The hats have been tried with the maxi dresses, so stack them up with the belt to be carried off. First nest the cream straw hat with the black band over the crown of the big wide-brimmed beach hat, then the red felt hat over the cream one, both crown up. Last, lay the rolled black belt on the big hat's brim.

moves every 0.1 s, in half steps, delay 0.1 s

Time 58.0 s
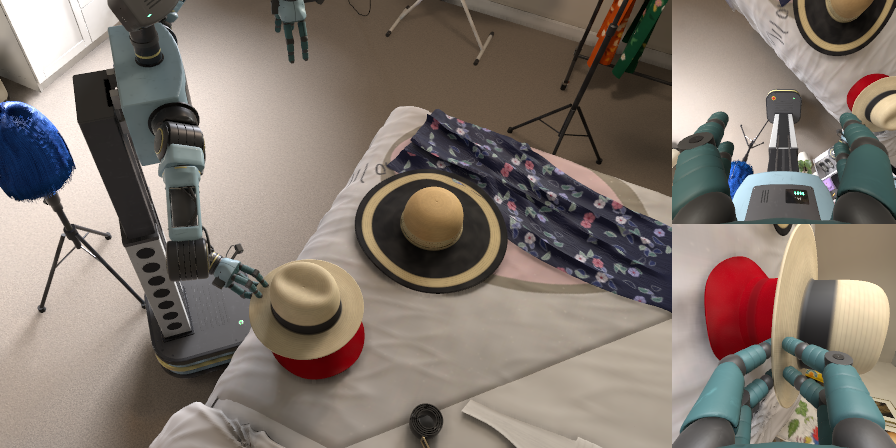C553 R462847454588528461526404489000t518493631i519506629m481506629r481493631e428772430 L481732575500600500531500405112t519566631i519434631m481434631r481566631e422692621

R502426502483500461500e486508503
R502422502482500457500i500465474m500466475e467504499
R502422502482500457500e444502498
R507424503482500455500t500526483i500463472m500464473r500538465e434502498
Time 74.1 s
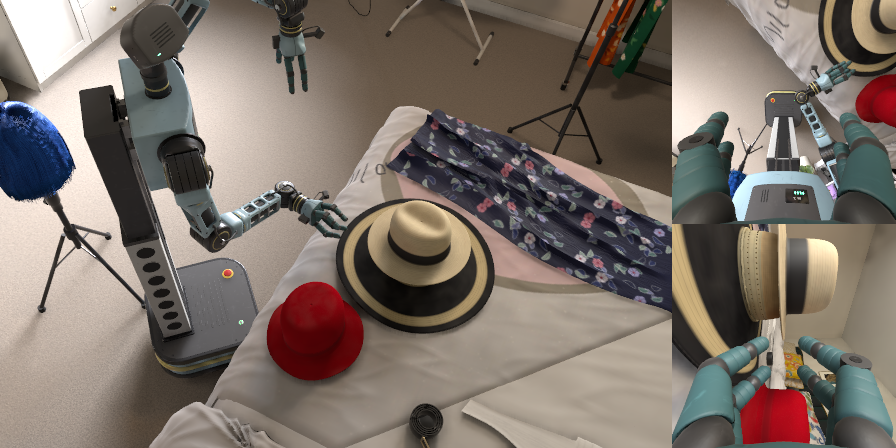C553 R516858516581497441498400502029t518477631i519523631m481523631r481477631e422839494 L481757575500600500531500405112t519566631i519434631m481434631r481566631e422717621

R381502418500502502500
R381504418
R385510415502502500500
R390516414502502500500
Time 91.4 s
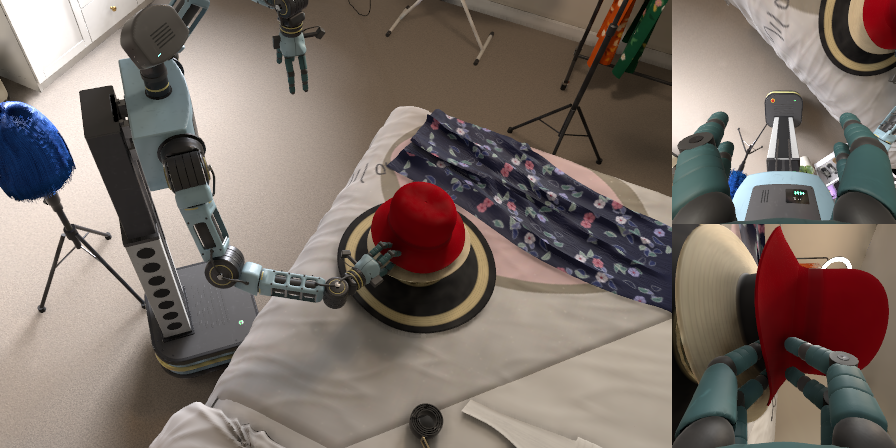C553 R555842485575505566504400503008t518484632i519508628m481509628r481487631e439828461 L481757575500600500531500405112t519566631i519434631m481434631r481566631e422717621

hold
R496498501
R491500498t500494499i500510501m500509501r500491500
R488502492i500514502m500511502r500489500
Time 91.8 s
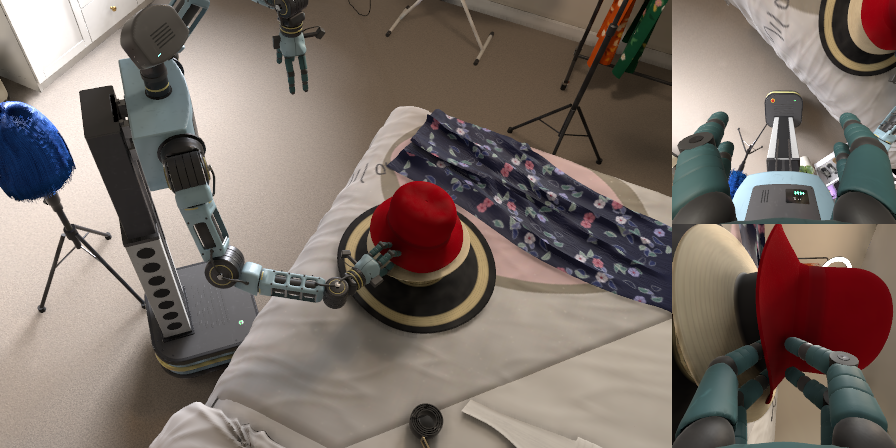C553 R555842485575505566504400503008t518485632i519509628m481509628r481487631e439828461 L481757575500600500531500405112t519566631i519434631m481434631r481566631e422717621

R483504489i500512502m500511502r500491500
R483504487m500507502r500496500
R481504488r500500501
R481504488i500501501
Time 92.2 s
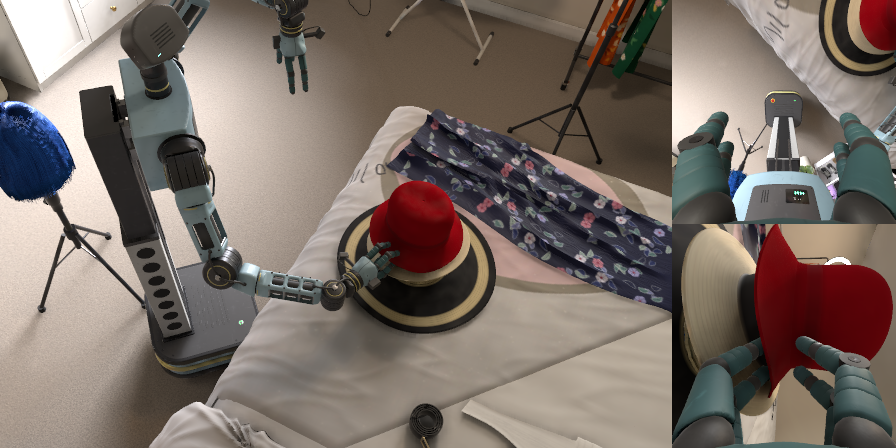C553 R553843483575505566504400503026t518479631i519521630m481519630r481477631e437828461 L481757575500600500531500405112t519566631i519434631m481434631r481566631e422717621

R478504486t501500500r500501500
R478502482t501500501
R470500476m500501500
R460500470
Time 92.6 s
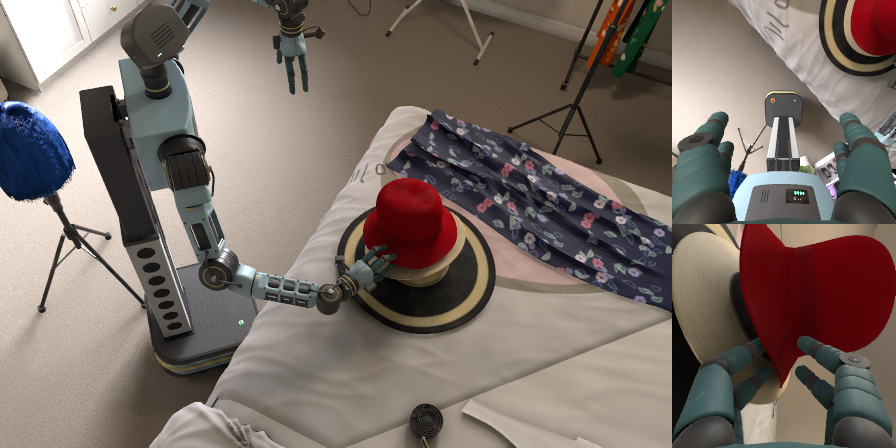C553 R550844480575505566504400503027t519478631i519522631m481521631r481478631e434829460 L481757575500600500531500405112t519566631i519434631m481434631r481566631e422717621

R453498463
R450498460
R463498471
R478498486
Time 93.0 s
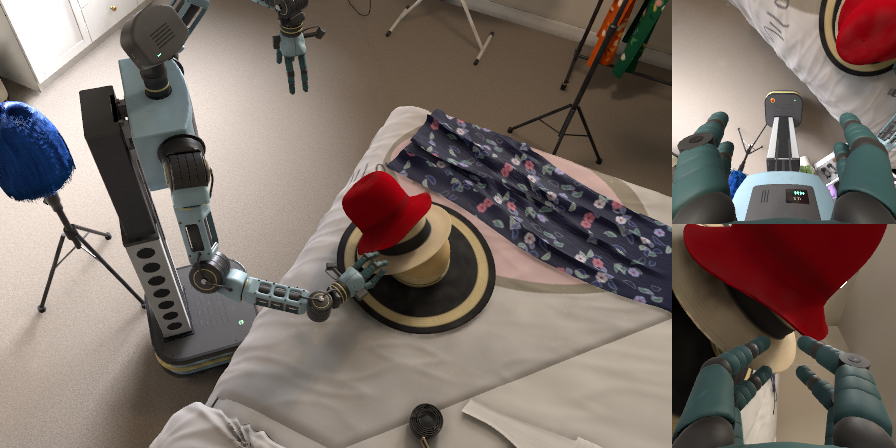C553 R543844474575505566504400503027t519478632i519522631m481521631r481479631e428828457 L481757574500600500531500405112t519566631i519434631m481434631r481566631e422717621

hold
hold
hold
hold
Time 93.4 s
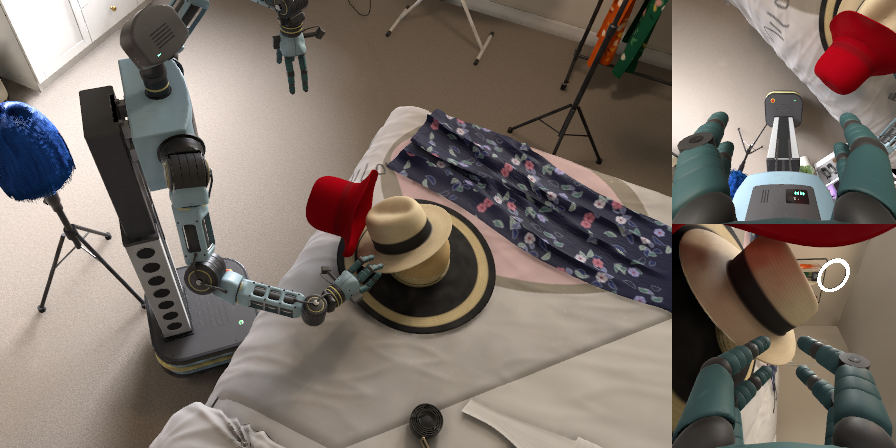C553 R541844472575505566504400503027t519478632i519522631m481521631r481479631e426828456 L481757575500600500531500405112t519566631i519434631m481434631r481566631e422717621

hold
hold
hold
R498498500
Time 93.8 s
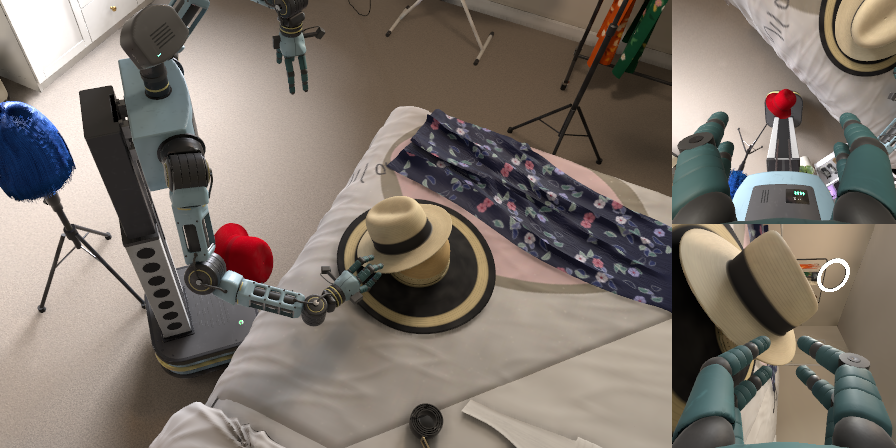C553 R541844472575505566504400503027t519478632i519522631m481521631r481479631e426828456 L481757574500600500531500405112t519566631i519434631m481434631r481566631e422717621

hold
hold
hold
hold
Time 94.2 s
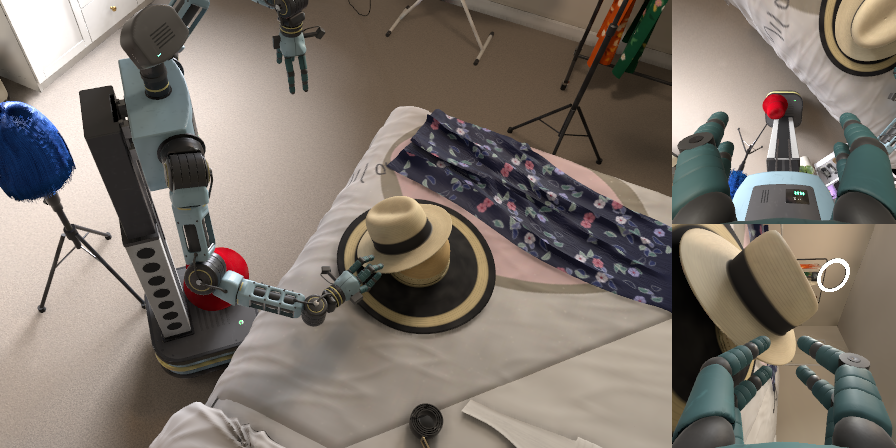C553 R541844472575505566504400503027t519478632i519522631m481521631r481479631e426828456 L481757575500600500531500405112t519566631i519434631m481434631r481566631e422717621

hold
hold
hold
hold
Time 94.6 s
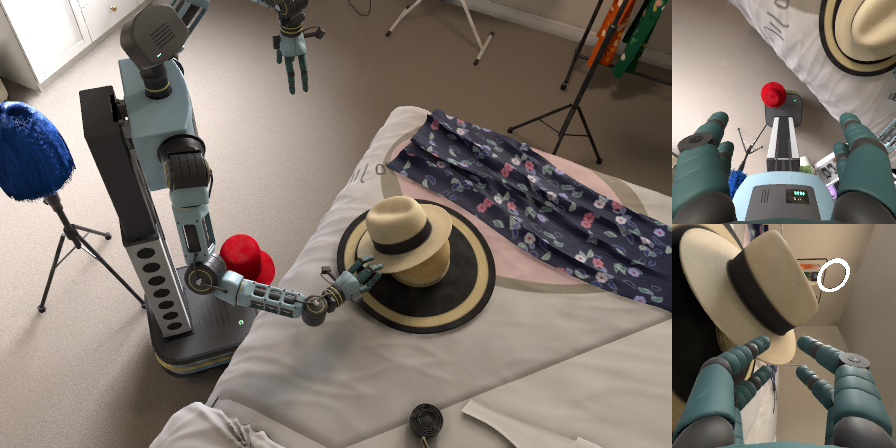C553 R541844472575505566504400503027t519478632i519522631m481521631r481479631e426828456 L481757575500600500531500405112t519566631i519434631m481434631r481566631e422717621

hold
hold
hold
hold
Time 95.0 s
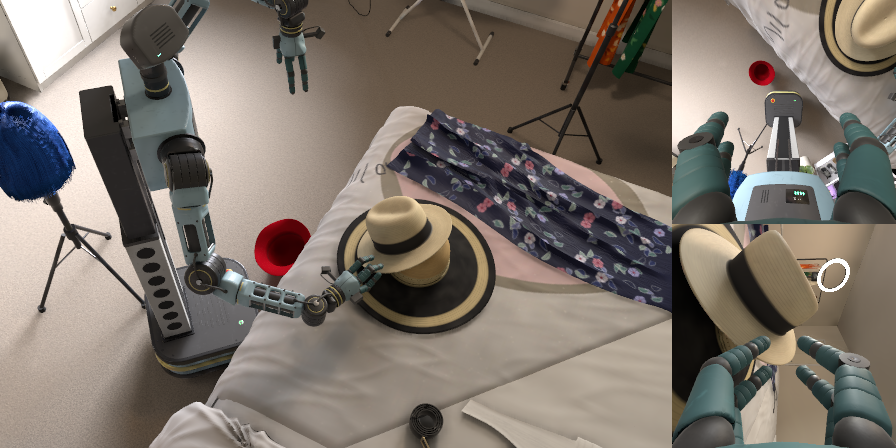C553 R541844472575505566504400503027t519478632i519522631m481521631r481479631e426828456 L481757575500600500531500405112t519566631i519434631m481434631r481566631e422717621

hold
hold
hold
hold
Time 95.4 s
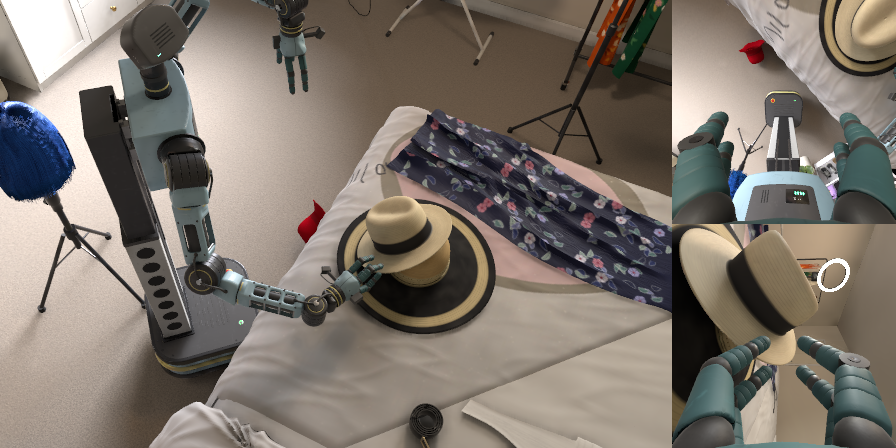C553 R541844472575505566504400503027t519478632i519522631m481521631r481479631e426828456 L481757575500600500531500405112t519566631i519434631m481434631r481566631e422717621

hold
hold
hold
hold
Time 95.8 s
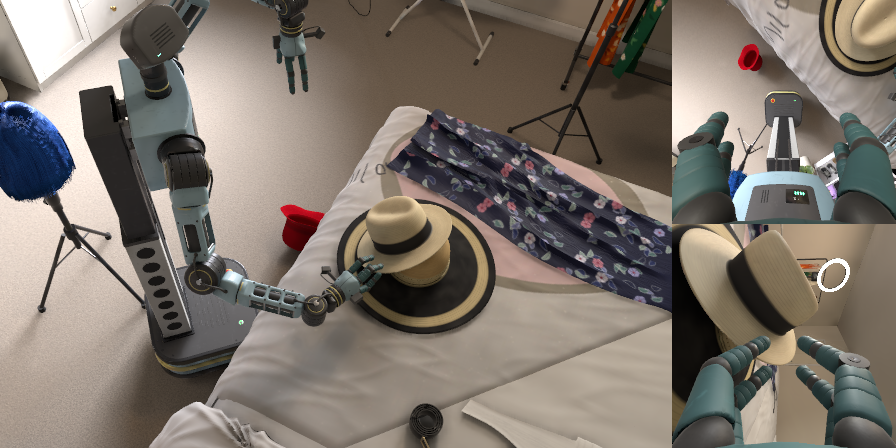C553 R541844472575505566504400503027t519478632i519522631m481521631r481479631e426828456 L481757575500600500531500405112t519566631i519434631m481434631r481566631e422717621

hold
hold
hold
hold
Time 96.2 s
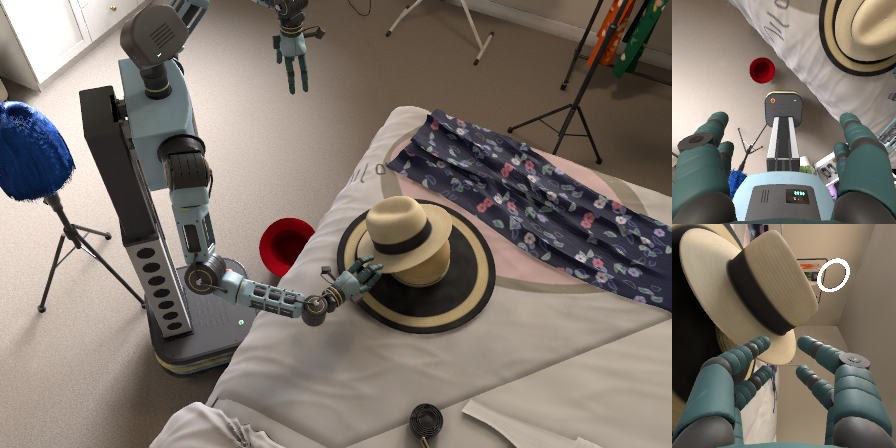C553 R541844472575505566504400503027t519478632i519522631m481521631r481479631e426828456 L481757575500600500531500405112t519566631i519434631m481434631r481566631e422717621

hold
hold
hold
hold
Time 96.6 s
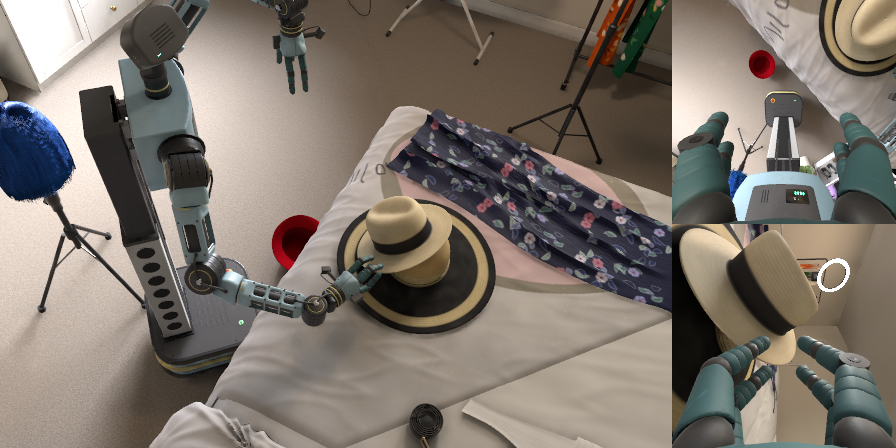C553 R541844472575505566504400503027t519478632i519522631m481521631r481479631e426828456 L481757575500600500531500405112t519566631i519434631m481434631r481566631e422717621

hold
hold
hold
hold
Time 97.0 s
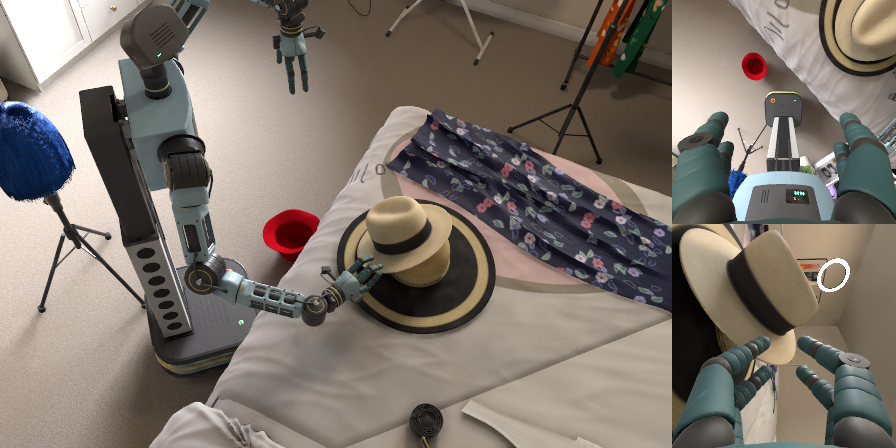C553 R541844472575505566504400503027t519478632i519522631m481521631r481479631e426828456 L481757575500600500531500405112t519566631i519434631m481434631r481566631e422717621

hold
hold
hold
hold
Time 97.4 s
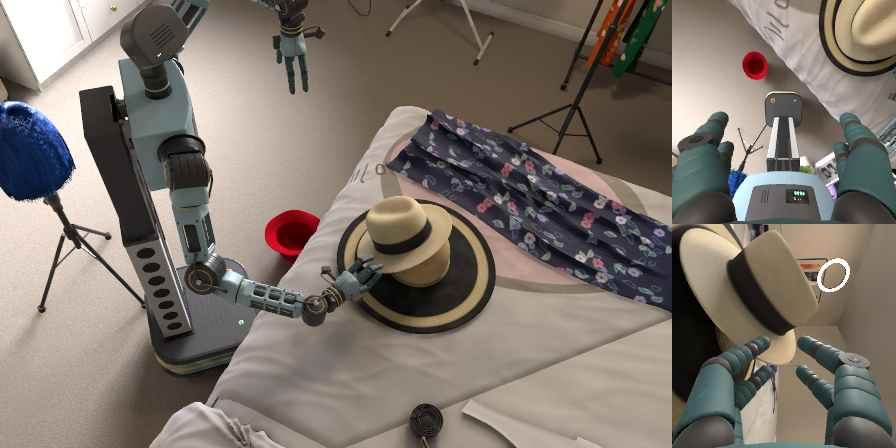C553 R541844472575505566504400503027t519478632i519522631m481521631r481479631e426828456 L481757575500600500531500405112t519566631i519434631m481434631r481566631e422717621

hold
hold
hold
hold
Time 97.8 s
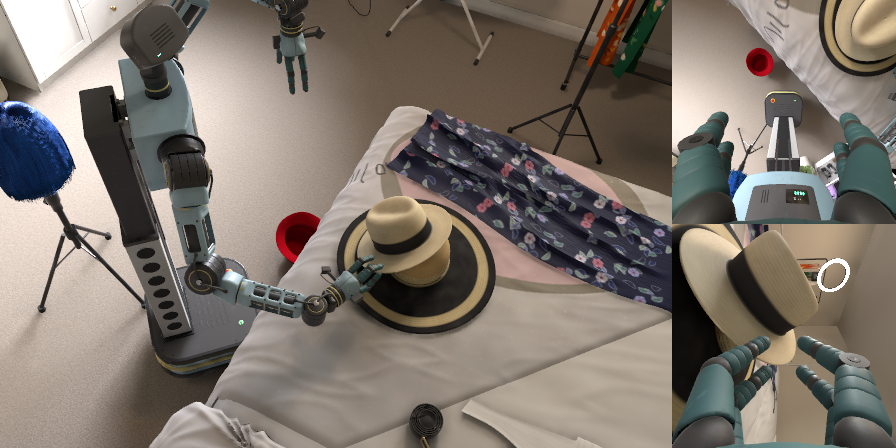C553 R541844472575505566504400503027t519478632i519522631m481521631r481479631e426828456 L481757575500600500531500405112t519566631i519434631m481434631r481566631e422717621

hold
hold
hold
hold
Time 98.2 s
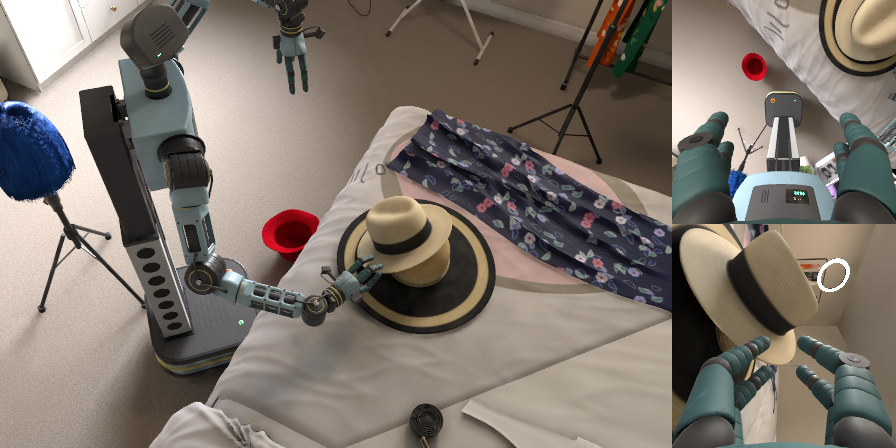C553 R541844472575505566504400503027t519478632i519522631m481521631r481479631e426828456 L481757575500600500531500405112t519566631i519434631m481434631r481566631e422717621

hold
hold
hold
hold
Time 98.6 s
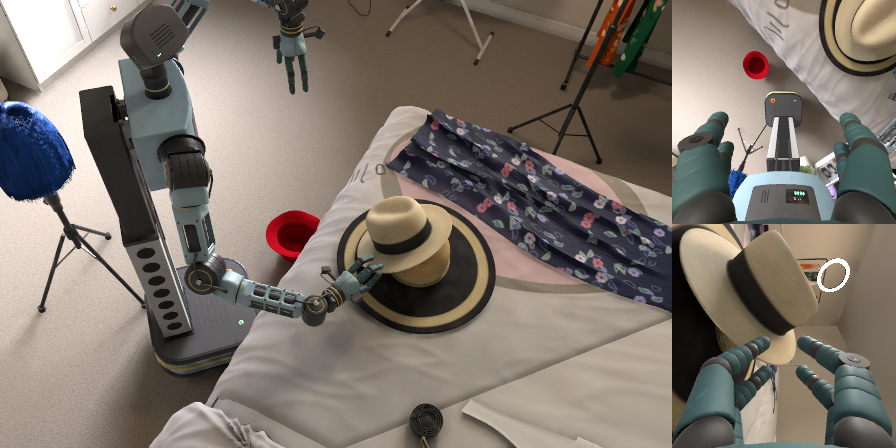C553 R541844472575505566504400503027t519478632i519522631m481521631r481479631e426828456 L481757575500600500531500405112t519566631i519434631m481434631r481566631e422717621

hold
hold
hold
hold
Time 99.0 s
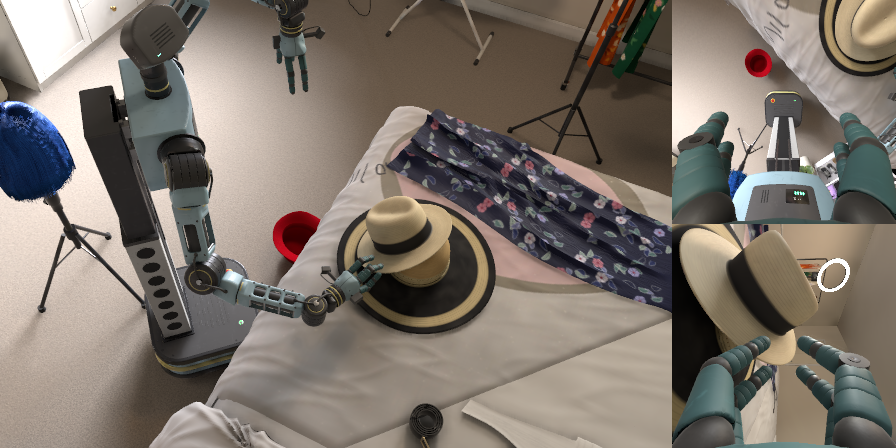C553 R541844472575505566504400503027t519478632i519522631m481521631r481479631e426828456 L481757575500600500531500405112t519566631i519434631m481434631r481566631e422717621

hold
hold
hold
hold
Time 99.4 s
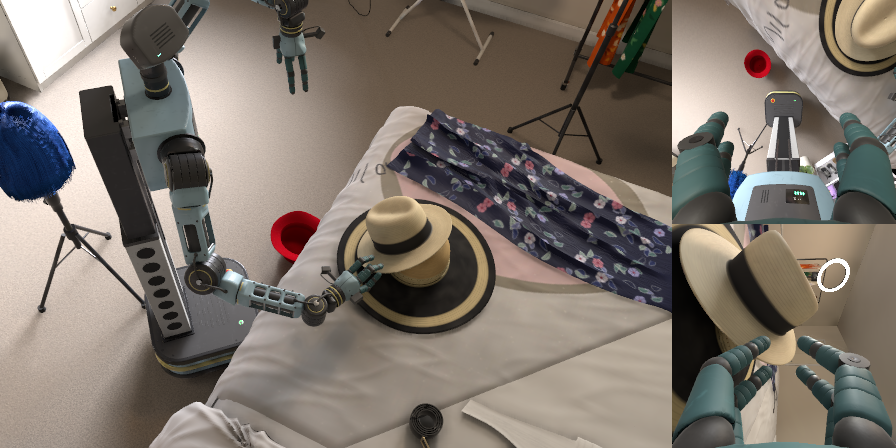C553 R541844472575505566504400503027t519478632i519522631m481521631r481479631e426828456 L481757575500600500531500405112t519566631i519434631m481434631r481566631e422717621

hold
hold
hold
hold
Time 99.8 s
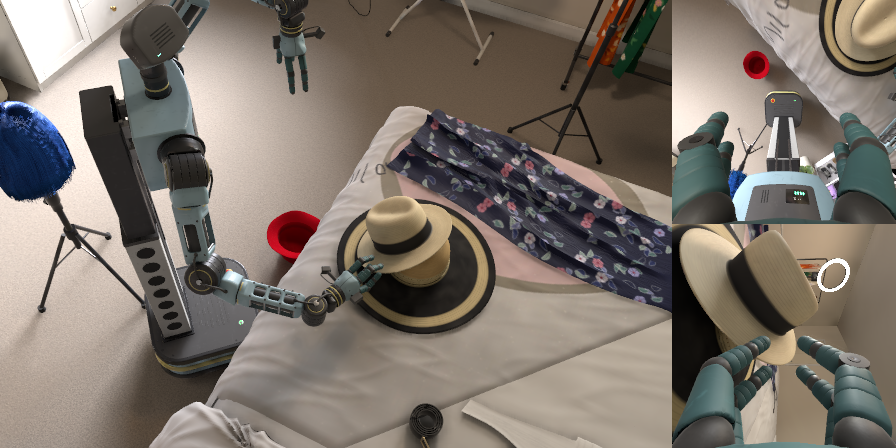C553 R541844472575505566504400503027t519478632i519522631m481521631r481479631e426828456 L481757575500600500531500405112t519566631i519434631m481434631r481566631e422717621

hold
hold
hold
hold
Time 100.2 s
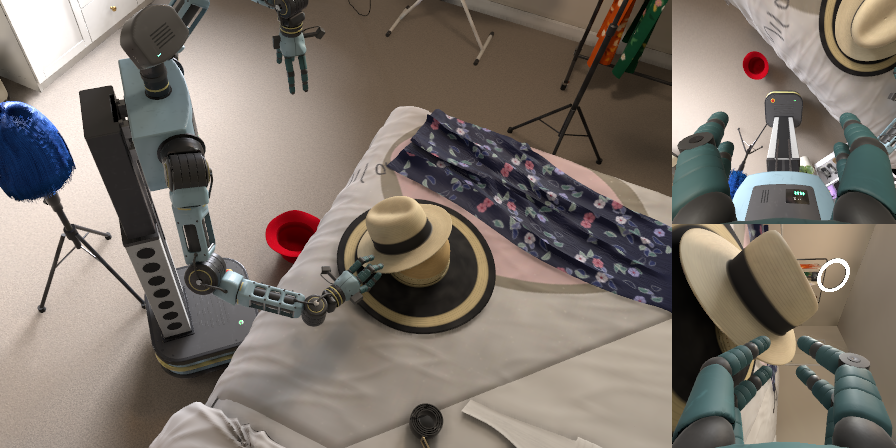C553 R541844472575505566504400503027t519478632i519522631m481521631r481479631e426828456 L481757575500600500531500405112t519566631i519434631m481434631r481566631e422717621

hold
hold
hold
hold
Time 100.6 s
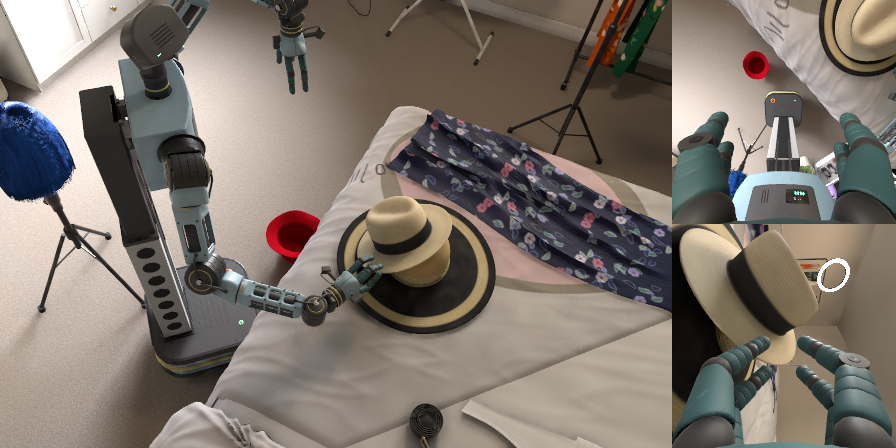C553 R541844472575505566504400503027t519478632i519522631m481521631r481479631e426828456 L481757575500600500531500405112t519566631i519434631m481434631r481566631e422717621

hold
hold
hold
hold
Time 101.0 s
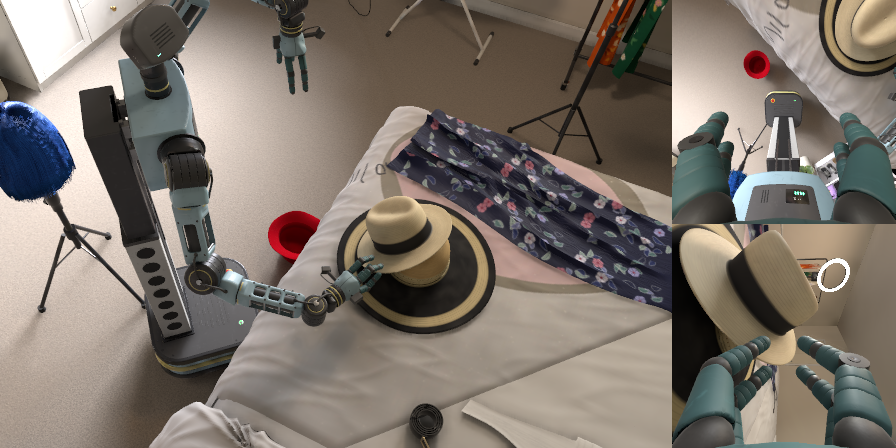C553 R541844472575505566504400503027t519478632i519522631m481521631r481479631e426828456 L481757575500600500531500405112t519566631i519434631m481434631r481566631e422717621

hold
hold
hold
hold
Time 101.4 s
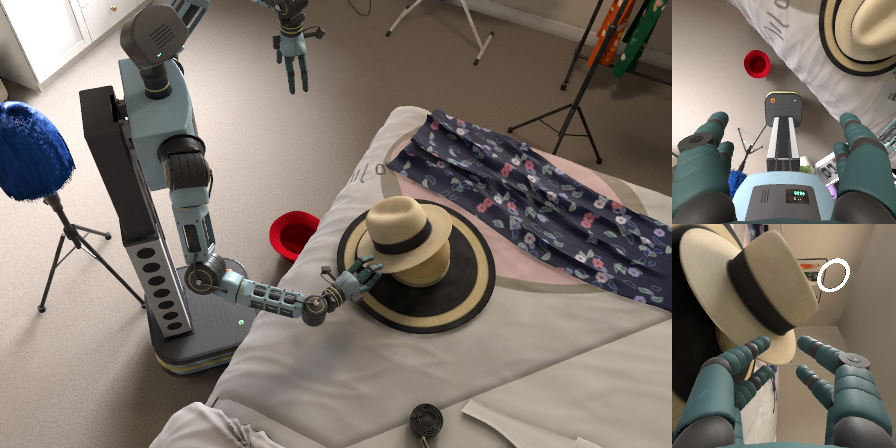C553 R541844472575505566504400503027t519478632i519522631m481521631r481479631e426828456 L481757575500600500531500405112t519566631i519434631m481434631r481566631e422717621

hold
L496502501
R496496501e500508500 L496506501e502508498
Re500514498 L497514503e502516498
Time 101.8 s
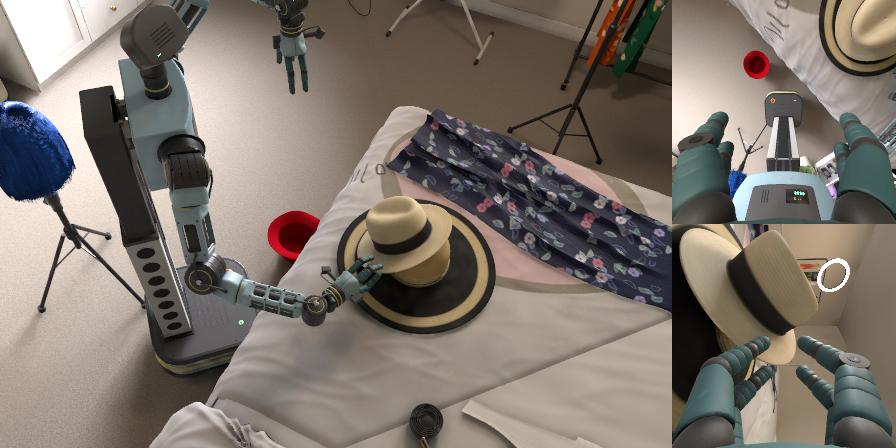C553 R541844472575505566504400503027t519478632i519522631m481521631r481479631e426828456 L481757574500600500531500405112t519566631i519434631m481434631r481566631e422717621

Re496522493 L497524503e502526498
Re495528489 L497532503e502534498
R498496502e495532485 L496540501e502542498
Re494536483 L496544501e502548498
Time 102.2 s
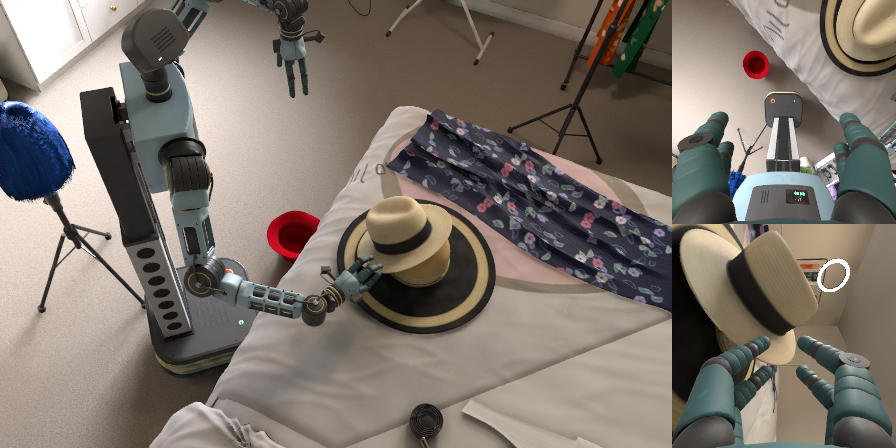C553 R541844472575505566504400503027t519478632i519522631m481521631r481479631e426831455 L481761575500600500531500405112t519566631i519434631m481434631r481566631e422721621

Re496538482 L496548501e502552500
Re496538482 L497548503e502552500
Re498538482 L497548503e502550500
Re498534484 L497544503e502548498
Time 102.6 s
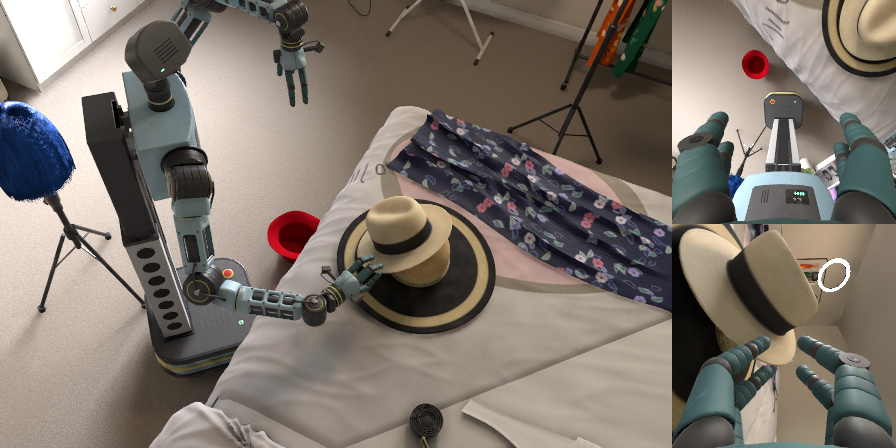C553 R541844472575505566504400503027t519478632i519522631m481521631r481479631e424837452 L481769574500600500531500405112t519566631i519434631m481434631r481566631e422729621

R496498501e499532486 L496540501e502542498
Re501526487 L496534501e502536498
R498500500 L496526501e502528498
L497516503
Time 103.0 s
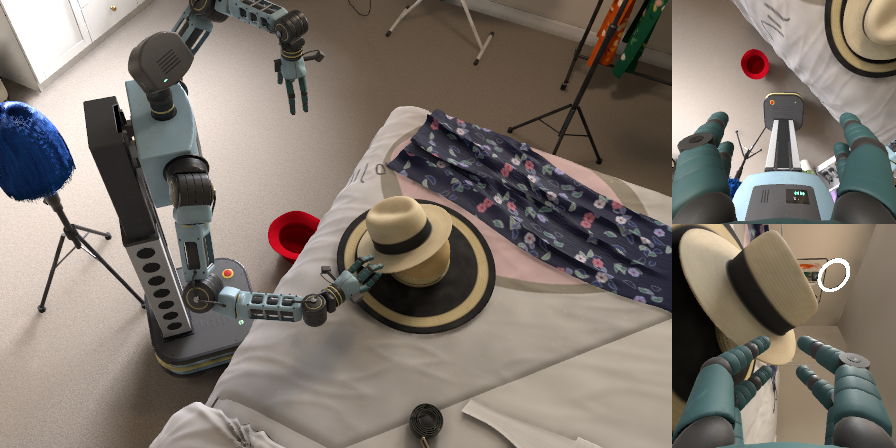C553 R541844472575505566504400503027t519478632i519522631m481521631r481479631e424843449 L481777574500600500531500405112t519566631i519434631m481434631r481566631e422736621

hold
hold
hold
hold
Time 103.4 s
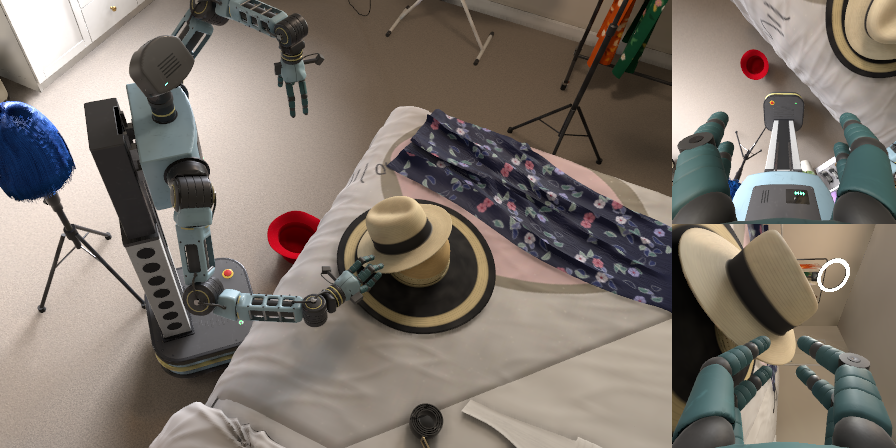C553 R541844472575505566504400503027t519478632i519522631m481521631r481479631e424844449 L481779575500600500531500405112t519566631i519434631m481434631r481566631e422738621

R496506501493496495500t500499499i500501500m500502500r500498500
R496514501485492489500
R498522500475488481500
R498526500470484476500t500499500i500501500
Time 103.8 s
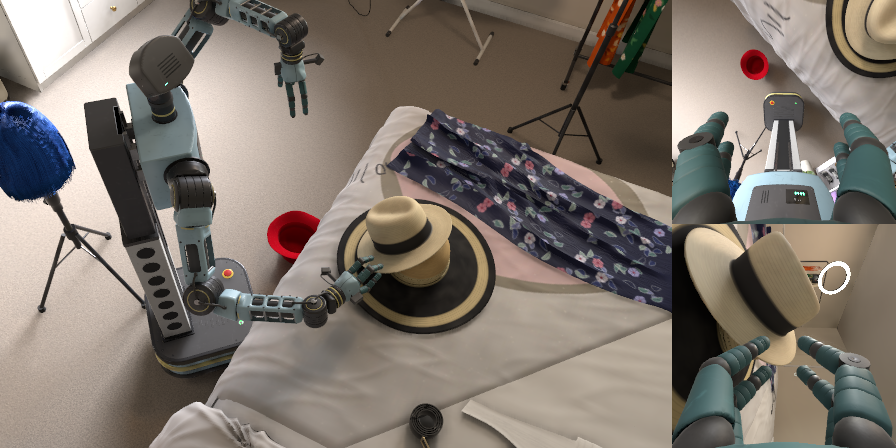C553 R541845472574505567501400506028t519478631i519522631m481523631r481477631e424844449 L481779575500600500531500405112t519566631i519434631m481434631r481566631e422738621

R498530500468482475500
R498530500468482475500
R498530498468482475500
R498530498466484475500
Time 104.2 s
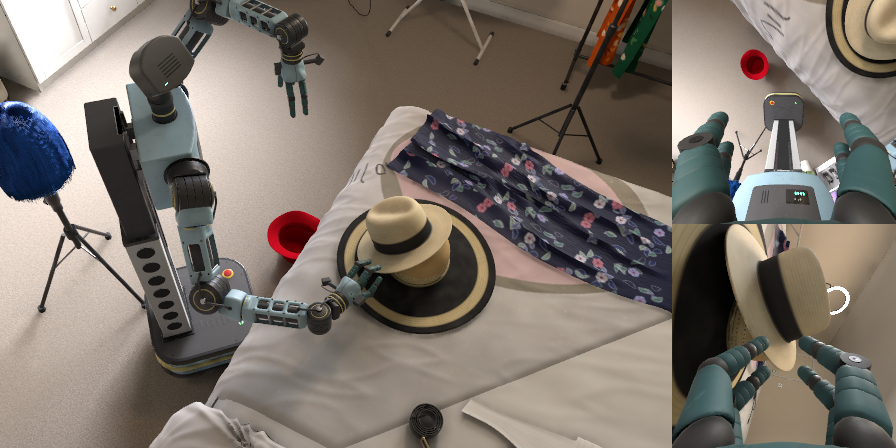C553 R541851472568507573486404523030t519477631i519523631m481523631r481477631e429845450 L481779575500600500531500405112t519566631i519434631m481434631r481566631e422738621

R498528500466484475500
R498526502468484476500
R504518507478488482500
R507514515485492489500
